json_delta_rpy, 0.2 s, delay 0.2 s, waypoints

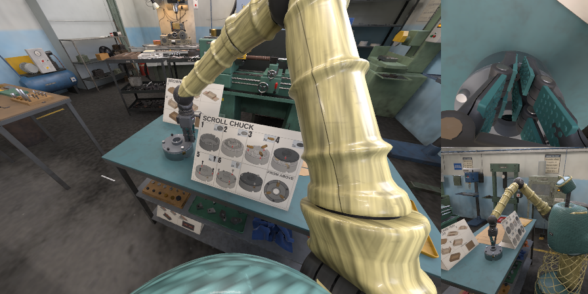R 775 -97 87, 1 1 -100, -89 45 0, 7. Base. Head -20 40. Camera 130 -30 554, 72 -27 -64, -35 -94 0

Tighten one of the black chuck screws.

{"arm": {"position": {"x": -1.2, "y": -0.9, "z": -1.2}, "rotation": {"roll": -0.3, "pitch": 0.1, "yaw": 5.1}, "grip": 0.17}, "base": {"forward": -0.2, "left": 0.1, "turn_left": -0.1}}
